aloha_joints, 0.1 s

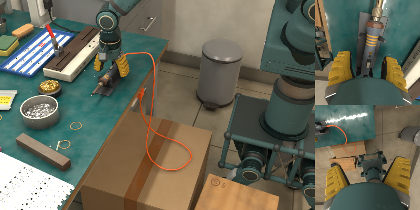R joints -26 43 -5 98 -20 49 36, 538 3 240, 0 0 -100, 0 -100 0, 87. L joints -1 66 -25 72 4 41 78, 651 284 40, 0 1 -100, 100 0 0, 64. Torso joints 113. Camera 195 1219 753, 23 -73 -64, -95 -32 3
[-0.009, 1.152, -0.433, 1.251, 0.066, 0.712, 1.357, 0.74, -0.460, 0.742, -0.093, 1.706, -0.346, 0.862, 0.637, 1.00, 0.113]

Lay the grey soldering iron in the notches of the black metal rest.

[-0.025, 1.116, -0.440, 1.272, 0.063, 0.730, 1.359, 0.93, -0.461, 0.741, -0.093, 1.708, -0.346, 0.861, 0.637, 1.00, 0.113]
